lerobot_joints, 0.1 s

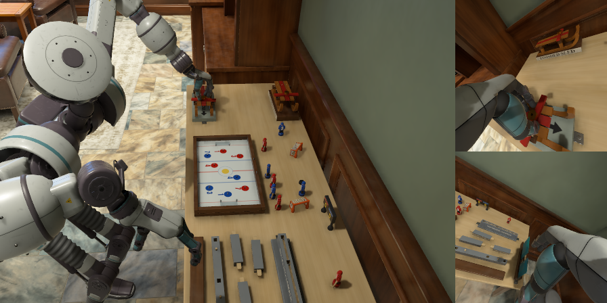R joints 55 108 -1 131 93 -67 42, 542 -400 367, 0 0 -100, 100 0 0, 119, tips 21 -14 152, 30 130 154, 6 130 155. L joints 48 132 -64 123 -135 28 -73, 377 751 112, 0 0 -100, -56 -83 0, 32, tips 22 -32 153, 34 -84 155, 9 -84 155. Torso joints 360. Base. Camera 766 -932 1127, -12 77 -63, 99 16 2
{"right_j1.pos": 54.9, "right_j2.pos": 107.7, "right_j3.pos": -1.0, "right_j4.pos": 130.7, "right_j5.pos": 93.2, "right_j6.pos": -66.9, "right_j7.pos": 42.2, "right_grip.pos": 100, "right_thumb_x.pos": 21.3, "right_thumb_y.pos": -13.6, "right_thumb_z.pos": 151.9, "right_index_x.pos": 29.9, "right_index_y.pos": 129.6, "right_index_z.pos": 153.6, "right_middle_x.pos": 5.8, "right_middle_y.pos": 130.3, "right_middle_z.pos": 154.5, "left_j1.pos": 48.0, "left_j2.pos": 132.1, "left_j3.pos": -63.7, "left_j4.pos": 123.1, "left_j5.pos": -134.7, "left_j6.pos": 28.2, "left_j7.pos": -72.7, "left_grip.pos": 27, "left_thumb_x.pos": 21.5, "left_thumb_y.pos": -31.6, "left_thumb_z.pos": 153.2, "left_index_x.pos": 33.9, "left_index_y.pos": -84.2, "left_index_z.pos": 154.6, "left_middle_x.pos": 8.8, "left_middle_y.pos": -84.5, "left_middle_z.pos": 154.9, "t1.pos": 360.2, "forward.pos": 0.0, "left.pos": 0.0, "turn_left.pos": 0.0}

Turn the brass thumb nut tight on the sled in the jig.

{"right_j1.pos": 54.7, "right_j2.pos": 107.8, "right_j3.pos": -0.9, "right_j4.pos": 130.7, "right_j5.pos": 93.1, "right_j6.pos": -66.8, "right_j7.pos": 42.2, "right_grip.pos": 100, "right_thumb_x.pos": 21.2, "right_thumb_y.pos": -13.5, "right_thumb_z.pos": 151.9, "right_index_x.pos": 30.0, "right_index_y.pos": 129.5, "right_index_z.pos": 153.6, "right_middle_x.pos": 5.7, "right_middle_y.pos": 130.2, "right_middle_z.pos": 154.5, "left_j1.pos": 47.6, "left_j2.pos": 131.8, "left_j3.pos": -62.7, "left_j4.pos": 123.3, "left_j5.pos": -133.0, "left_j6.pos": 31.1, "left_j7.pos": -70.9, "left_grip.pos": 28, "left_thumb_x.pos": 21.4, "left_thumb_y.pos": -31.4, "left_thumb_z.pos": 153.2, "left_index_x.pos": 33.8, "left_index_y.pos": -84.5, "left_index_z.pos": 154.6, "left_middle_x.pos": 8.8, "left_middle_y.pos": -84.2, "left_middle_z.pos": 154.9, "t1.pos": 360.2, "forward.pos": 0.1, "left.pos": 0.1, "turn_left.pos": 0.0}
